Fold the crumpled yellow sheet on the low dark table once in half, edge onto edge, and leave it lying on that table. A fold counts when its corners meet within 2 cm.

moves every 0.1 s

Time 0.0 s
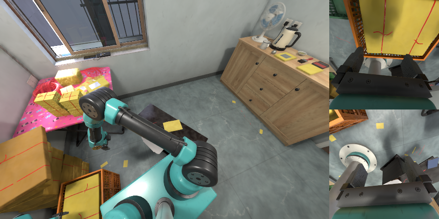C554 R389719329500600500476500597094 L359724211500600500476500597094

R500500500500500500476
R502500504500501500500
R505500509500503500500
R511501519501506500500
R518502530501509499500
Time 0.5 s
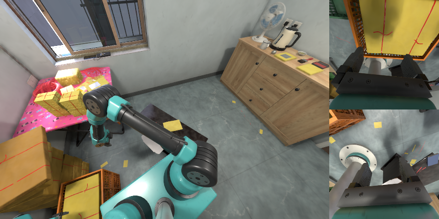C554 R393719335500600501482499598070 L359724211500600500476500597094

R527503543501514499500
R535504552502517499500
R542505556502519499500
R547506556502520499500
R551507553502521499500
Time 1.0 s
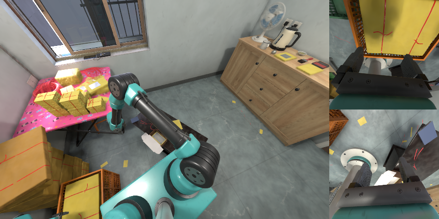C554 R414722364503600504516496599070 L359724211500600500476500597094

R554508550502521499500
R557509546502520499500
R558509542502520500500
R561510539502521500500
R563511535502521499500
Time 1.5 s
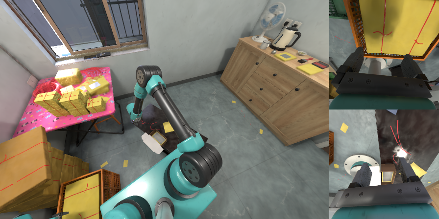C554 R446727387506600506552492585070 L359724211500600500476500597094

R565512531502521499500
R566513526502521500500
R567514522502521500500
R569516517501521500500
R570518513501521500500
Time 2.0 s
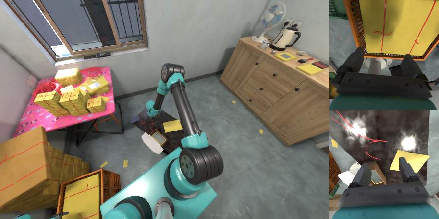C554 R483735400508599506581490557070 L359724211500600500476500597094

R569520508501521500500
R566524503501521500500
R564529498501521500500
R553533494500517500500
R538534493499512500500
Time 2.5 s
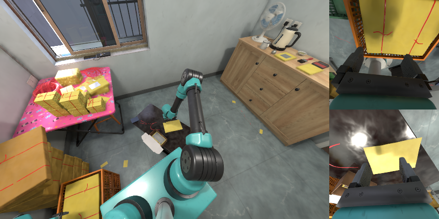C554 R516750400510599504596490525070 L359724211500600500476500597094

R522530494499508500500
R511521496
R503511498500501499500
hold
R499501499
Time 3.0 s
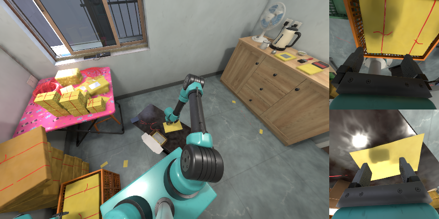C554 R520758398511599502597489520070 L359724211500600500476500597094

R500500500
hold
R501501499
R503504497500500500505
R507508493500499500500
R512513489500498500506
R511515490500498500500
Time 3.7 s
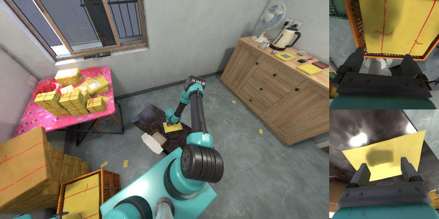C554 R524761395511599503597489521077 L359724211500600500476500597094

R507515493
R503513496
R502510499
R501506500
R501506500
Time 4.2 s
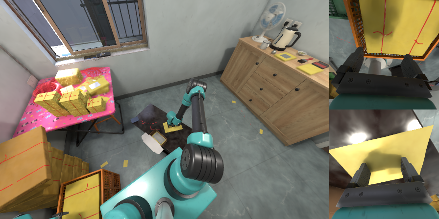C554 R525766394509600503597490522077 L359724211500600500476500597094

R501506500500500499500
hold
hold
R503505501500498497500
R506503503500495497503
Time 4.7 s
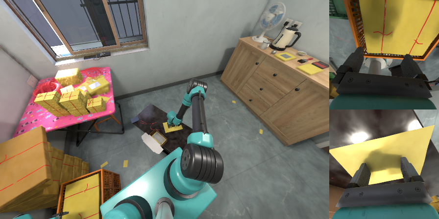C554 R526766394508600502597492524077 L359724211500600500476500597094

R511503506501491498500
R515503509501486498500
R518503511500482498500
R519503512500481498505
R520503512501481498500
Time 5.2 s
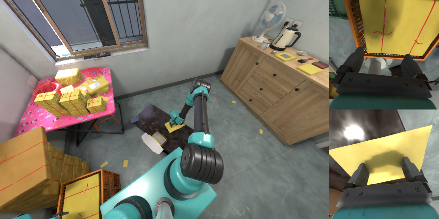C554 R533766399507600504587491549085 L359724211500600500476500597094

R519503512501482498500
R519503512501482498500
R519503512501481498503
R517503510501483499500
R513503508501487499500
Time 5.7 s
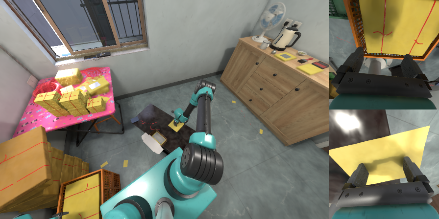C554 R542766404505600507566492574088 L359724211500600500476500597094

R509503506502492498500
hold
R502503501
hold
hold
R502504503499499501500
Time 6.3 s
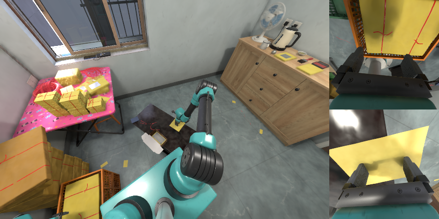C554 R544766406505600507561491579088 L359724211500600500476500597094

R504506505496499503500
R504507504494499504500
R502507503494499504500
R501507503494499504500
R502506503494500504500
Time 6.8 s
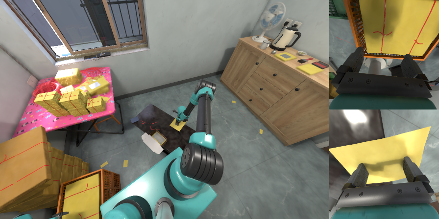C554 R545768407496600495560506580088 L359724211500600500476500597094

R502506503495500503500
R500505503497500502500
R502505503498500501500
R502505503497499501500
R500505503498499501500
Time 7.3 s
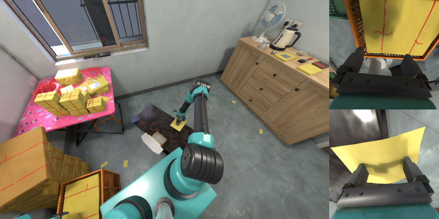C554 R546769406490599487559517579088 L359724211500600500476500597094

R498504503499500501500
R499504503500500500500
hold
hold
hold
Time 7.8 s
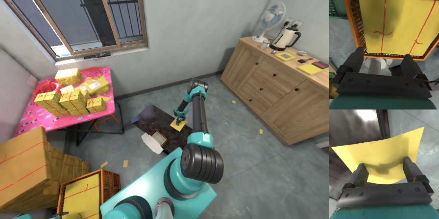C554 R545769406489598485559519579088 L359724211500600500476500597094

R504505504499500500500
R503506503496500502500
R499508502494500504503
R498509501491500507500
R498510500488500508500
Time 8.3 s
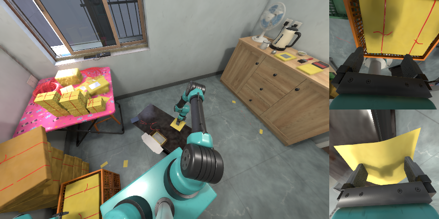C554 R546771407479594472556535575092 L359724211500600500476500597094

R497510498487501509497
R497510498487501510492
R497509497487500510500
R498508498488500509496
R497507497491500507500
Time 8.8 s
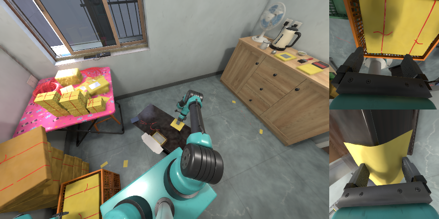C554 R544773405463578450546563562083 L359724211500600500476500597094

R498506498495500504500
R499505499498500501500
hold
hold
R500503500501501499494
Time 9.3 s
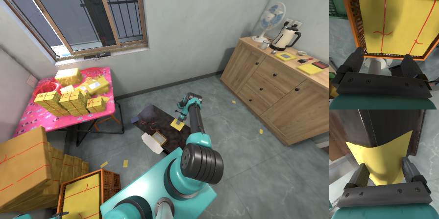C554 R544774405460574446544567560082 L359724211500600500476500597094

R500502501502501499490
R501501502502500498490
R502502502502500498490
R502501503502500498490
R502502503503500498490
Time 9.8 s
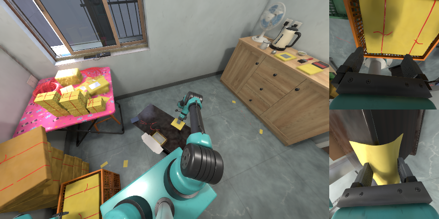C554 R545772406461575447545566560060 L359724211500600500476500597094

R502501503503500498490
R502502503502500498490
R502502502502500498490
R502502503503501498490
R502501503503501498490
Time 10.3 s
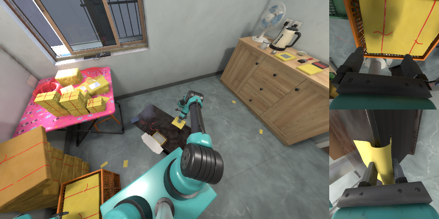C554 R545770407461576448545565561039 L359724211500600500476500597094

R502502503503500497490
R502502502503500497490
R502503502504500497493
R502503502
R501504501503500498500
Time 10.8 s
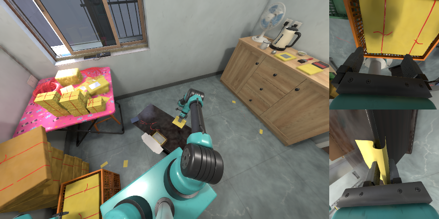C554 R547769409463579451547561563025 L359724211500600500476500597094

hold
hold
R499504499503500497506
R499505499505500496515
R498505498505500496500
